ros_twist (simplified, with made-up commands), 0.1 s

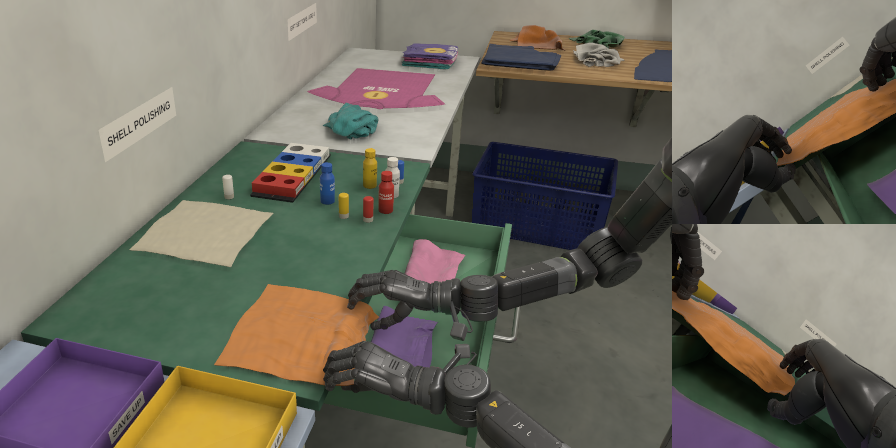R 583 -48 773, 72 7 -69, 68 7 73, 50, tips 15 15 124, 21 79 125, 4 79 125, -13 80 122, -27 82 110. L 569 150 788, 73 -8 -68, -67 6 -74, 15, tips 15 -32 123, 21 -61 125, 4 -63 124, -13 -58 121, -28 -60 109. Base. Camera 321 924 1553, 27 -82 -50, -95 -31 -1

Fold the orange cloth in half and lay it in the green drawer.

right_twist: {linear: {x: 0.003, y: 0.001, z: 0.005}, angular: {x: 0.00, y: 0.00, z: 0.00}}
right_gripper: {position: 0.049}
right_thumb: {thumb_x: 0.000, thumb_y: 0.000, thumb_z: 0.000}
right_index: {index_x: 0.000, index_y: 0.000, index_z: 0.000}
right_middle: {middle_x: 0.000, middle_y: 0.000, middle_z: 0.000}
right_ring: {ring_x: 0.000, ring_y: 0.000, ring_z: 0.000}
right_little: {little_x: 0.000, little_y: 0.000, little_z: 0.000}
left_twist: {linear: {x: -0.003, y: -0.001, z: 0.006}, angular: {x: 0.00, y: 0.00, z: 0.00}}
left_gripper: {position: 0.027}
left_thumb: {thumb_x: 0.000, thumb_y: 0.000, thumb_z: 0.000}
left_index: {index_x: 0.000, index_y: 0.000, index_z: 0.000}
left_middle: {middle_x: 0.000, middle_y: 0.000, middle_z: 0.000}
left_ring: {ring_x: 0.000, ring_y: 0.000, ring_z: 0.000}
left_little: {little_x: 0.000, little_y: 0.000, little_z: 0.000}
cmd_vel: {linear: {x: 0.000, y: 0.000}, angular: {z: 0.00}}
